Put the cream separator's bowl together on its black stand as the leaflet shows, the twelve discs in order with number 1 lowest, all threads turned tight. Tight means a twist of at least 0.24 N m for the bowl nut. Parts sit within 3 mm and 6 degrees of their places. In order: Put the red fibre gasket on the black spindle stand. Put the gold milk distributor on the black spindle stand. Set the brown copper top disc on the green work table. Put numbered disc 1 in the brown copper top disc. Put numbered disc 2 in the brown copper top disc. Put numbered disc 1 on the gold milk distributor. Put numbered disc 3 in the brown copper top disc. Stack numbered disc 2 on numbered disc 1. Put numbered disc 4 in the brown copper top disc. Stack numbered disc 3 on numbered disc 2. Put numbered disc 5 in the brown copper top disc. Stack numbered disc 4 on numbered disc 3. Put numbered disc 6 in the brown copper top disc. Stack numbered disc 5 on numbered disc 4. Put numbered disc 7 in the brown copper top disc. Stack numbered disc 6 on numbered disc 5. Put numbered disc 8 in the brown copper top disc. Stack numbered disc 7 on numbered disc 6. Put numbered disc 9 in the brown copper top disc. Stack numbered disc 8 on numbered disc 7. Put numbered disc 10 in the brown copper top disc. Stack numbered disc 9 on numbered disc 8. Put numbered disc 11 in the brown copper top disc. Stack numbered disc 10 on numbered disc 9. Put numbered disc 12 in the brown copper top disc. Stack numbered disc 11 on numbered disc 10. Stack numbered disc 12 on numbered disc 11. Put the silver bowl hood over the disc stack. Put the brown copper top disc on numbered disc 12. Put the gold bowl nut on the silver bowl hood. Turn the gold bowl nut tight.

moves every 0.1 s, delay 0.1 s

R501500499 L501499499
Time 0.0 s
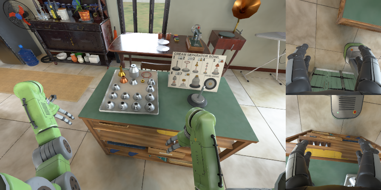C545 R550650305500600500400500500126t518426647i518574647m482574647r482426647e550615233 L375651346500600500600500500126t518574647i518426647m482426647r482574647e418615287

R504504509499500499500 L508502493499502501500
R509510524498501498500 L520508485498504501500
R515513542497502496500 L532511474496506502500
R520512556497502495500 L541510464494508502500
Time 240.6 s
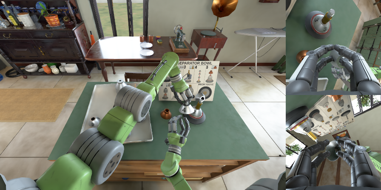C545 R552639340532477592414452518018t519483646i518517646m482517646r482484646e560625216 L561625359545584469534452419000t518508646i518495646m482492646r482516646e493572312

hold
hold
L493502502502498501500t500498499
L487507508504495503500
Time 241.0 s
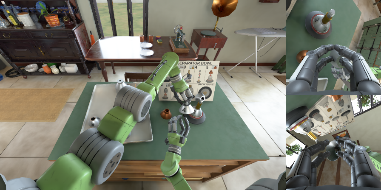C545 R552639340532477592414452518018t519483646i518517646m482517646r482484646e560625216 L561626359545584471535453419000t518508646i518495646m482492645r482516646e492572312

L478513514507492505500
L473516518509490506500
L469519521510489508500
L470519521510489508500
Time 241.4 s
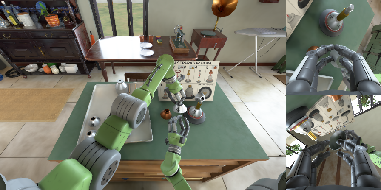C545 R552639340532477592414452518018t519483646i518517646m482517646r482484646e560625216 L551632367540591486549466420000t518508646i518495646m482492645r482515646e488581309

L473518519510489508500
L477518516510489508500
L485517510510488508500
L492517504510488509500
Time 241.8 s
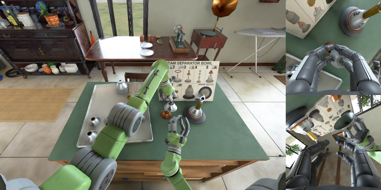C545 R552639340532477592414452518018t519483646i518517646m482517646r482484646e560625216 L541640375531595505565483426000t518508646i518495646m482492645r482515646e485589305

L498515499510489508500
L500513498509491507500
L500515498506493505500
L500518498504496503500
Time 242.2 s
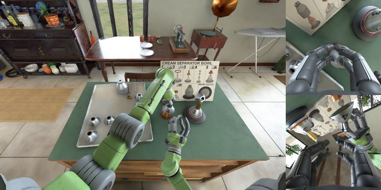C545 R552639340532476592414452518018t519483646i518517646m482517646r482484646e560625217 L541647376520596519575498434000t518508646i518495646m482492645r482515646e487596299

L499519499
L499516499
L499509499
hold
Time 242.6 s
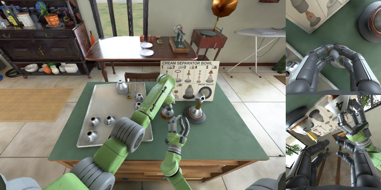C545 R552639340532477592414452518018t519483646i518517646m482517646r482484646e560625216 L541654376518596521576500435000t518508646i518495646m482492645r482515646e487600298

hold
hold
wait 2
Lt500500499i500501499m500500499r500498499
L498500499t500506500i500493500m500494500r500502500
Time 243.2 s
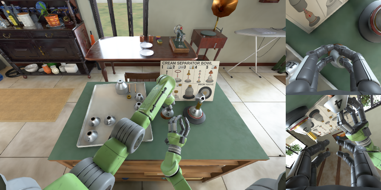C545 R552639340532477592414452518018t519483646i518517646m482517646r482484646e560625216 L541654376518596521576500435000t518508646i518495646m482492645r482515646e487600298

L498501499t500513501i500484501m500487501r500506501
L499501499t500514501i500482501m500486502r500507501
Lm500490501r500506500
Lt500503500i500494500r500503500
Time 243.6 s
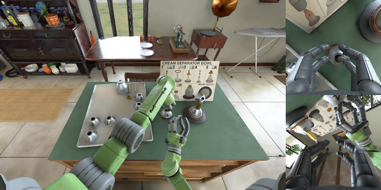C545 R552639340532477592414452518018t519483646i518517646m482517646r482484646e560625217 L541654376518596521576500435028t518523647i518478647m482479647r482522646e487600298

hold
L499498499
L501491495
L503483490
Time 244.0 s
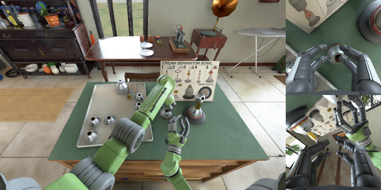C545 R552639340532477592414452518018t519483646i518517646m482517646r482484646e560625216 L541653375518596521576500435030t518523647i518477647m482477647r482523646e487600298

L503479489
L502479492
L501486496
hold
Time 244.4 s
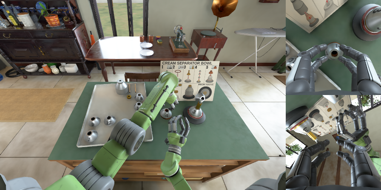C545 R552639340532476592414452518018t519483646i518517646m482517646r482484646e560625217 L542645372519596521576500435030t518523647i518477647m482477647r482523646e487597296

hold
hold
hold
R498497501501500503500t500494500i500506500m500506500r500493500 L489500497501499499500
